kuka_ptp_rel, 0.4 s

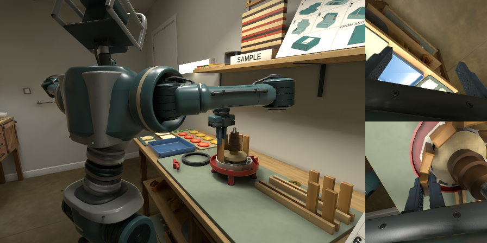R joints 93 53 -96 111 -89 87 -1, 426 -224 196, 0 0 -100, 86 -52 0, 11. L joints 145 84 -116 125 -69 110 -137, 302 359 353, 0 0 -100, 0 100 0, 110. Torso joints 489. Base. Camera -351 -561 461, 80 56 -20, 57 -82 -2

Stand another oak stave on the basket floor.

R: PTP_REL {A1 -0.65, A2 -0.06, A3 -0.30, A4 -0.12, A5 -0.63, A6 -0.62, A7 -0.01}
R: GRIP(0.0)
L: PTP_REL {A1 -0.03, A2 -0.06, A3 -0.02, A4 -0.04, A5 -0.01, A6 -0.04, A7 -0.01}
